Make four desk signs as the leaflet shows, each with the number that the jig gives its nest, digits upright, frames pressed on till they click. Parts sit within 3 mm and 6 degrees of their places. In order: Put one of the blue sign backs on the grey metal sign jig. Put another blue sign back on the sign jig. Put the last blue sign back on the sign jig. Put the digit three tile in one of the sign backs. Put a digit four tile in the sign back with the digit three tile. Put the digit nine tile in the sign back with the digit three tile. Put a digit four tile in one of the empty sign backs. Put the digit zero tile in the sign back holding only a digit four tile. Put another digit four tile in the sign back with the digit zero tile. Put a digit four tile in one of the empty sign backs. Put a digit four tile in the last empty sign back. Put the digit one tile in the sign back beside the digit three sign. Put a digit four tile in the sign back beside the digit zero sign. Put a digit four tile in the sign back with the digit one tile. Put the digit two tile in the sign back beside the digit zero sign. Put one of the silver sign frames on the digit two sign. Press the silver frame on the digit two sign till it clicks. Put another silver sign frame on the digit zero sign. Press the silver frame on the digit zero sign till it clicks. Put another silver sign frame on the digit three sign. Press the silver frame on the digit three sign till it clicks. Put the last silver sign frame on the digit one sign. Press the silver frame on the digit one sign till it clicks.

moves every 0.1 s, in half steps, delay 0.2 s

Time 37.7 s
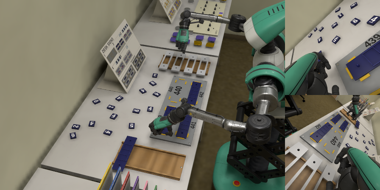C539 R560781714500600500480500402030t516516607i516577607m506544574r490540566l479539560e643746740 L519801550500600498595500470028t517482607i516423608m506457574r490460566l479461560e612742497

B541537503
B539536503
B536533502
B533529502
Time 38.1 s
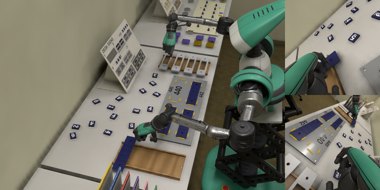C539 R539781704500600500481500402030t516516607i516577607m506544574r490540566l479539560e622746730 L499802539500600498596500471028t517482607i516423608m506457574r490460566l479461560e593742488

B528525502
B523520502
B516515501
B510508500
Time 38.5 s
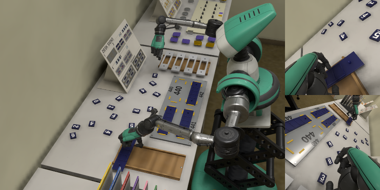C539 R522781696500600500481500402030t516516607i516577607m506544574r490540566l479539560e605746722 L483802531500600498596499471028t517482607i516423608m506457574r490460566l479461560e578742480

hold
hold
hold
hold
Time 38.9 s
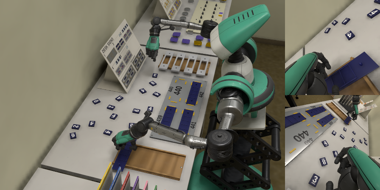C539 R517781693500600500481500402030t516516607i516577607m506544574r490540566l479539560e599746720 L478802528500600498596499472028t517482607i516423608m506457574r490460566l479461560e572742477

hold
hold
hold
L503510502
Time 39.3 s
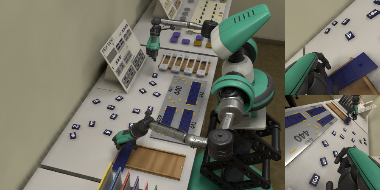C539 R517781693500600500481500402030t516516607i516577607m506544574r490540566l479539560e600746720 L478802528500600498596500472028t517482607i516423608m506457574r490460566l479461560e572742477

L503522502
L503532502
L500528500
L500524500
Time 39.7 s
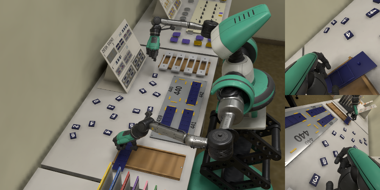C539 R517781693500600500481500402030t516516607i516577607m506544574r490540566l479539560e600746720 L479804528500600498596499471028t517482607i516423608m506457574r490460566l479461560e572742477

L500516500
L502510501
hold
Lt499500499
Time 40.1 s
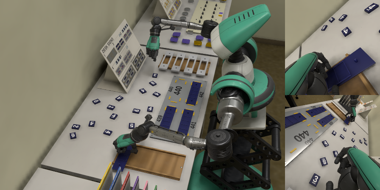C539 R517781693500600500481500402030t516516607i516577607m506544574r490540566l479539560e600746720 L478809528500600498596500472028t517482607i516423608m506457574r490460566l479461560e571743478

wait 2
L500500500t501495500
Lt501496500
Lt501496500
Lt500501500
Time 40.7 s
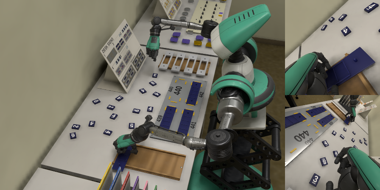C539 R517781693500600500481500402030t516516607i516577607m506544574r490540566l479539560e600746720 L478809528500600498596500472027t516481606i516423607m506457574r490460566l479461560e571743477

Lt500499499i501504499r500500499l500499499
Lt500496499i501507498m500500497r500500497l500500498
R500504500 L500494500t500498499i501504499l501500497
R501512503501500503500 L500480500t500496499i500504499m500500497r500500497l501500497
R501530503500500504500 L506464510i500505499m500500497r500500497
R501548503 L516454529t500495499m500500497l500499498
